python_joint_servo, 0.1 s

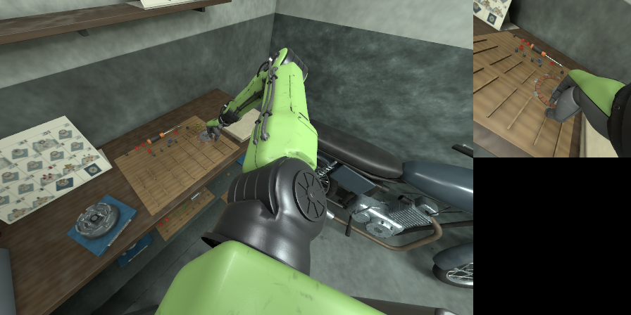R joints -53 101 82 5 118, 427 -558 118, 4 14 -99, 96 -27 1, 4, tips 15 32 124, 16 58 126, 6 45 63, -10 43 56. Torso joints 812. Base. Head -66 52. Camera 76 -71 710, 25 -56 -79, -91 -41 0
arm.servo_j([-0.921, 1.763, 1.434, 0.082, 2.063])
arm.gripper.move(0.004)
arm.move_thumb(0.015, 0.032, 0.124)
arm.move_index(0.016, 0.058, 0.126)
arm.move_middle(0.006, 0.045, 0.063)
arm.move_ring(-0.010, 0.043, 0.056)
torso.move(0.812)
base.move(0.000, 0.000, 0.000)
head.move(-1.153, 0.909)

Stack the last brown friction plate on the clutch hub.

arm.servo_j([-0.923, 1.772, 1.442, 0.074, 2.070])
arm.gripper.move(0.000)
arm.move_thumb(0.016, 0.046, 0.119)
arm.move_index(0.019, 0.043, 0.120)
base.move(0.031, 0.001, 0.091)
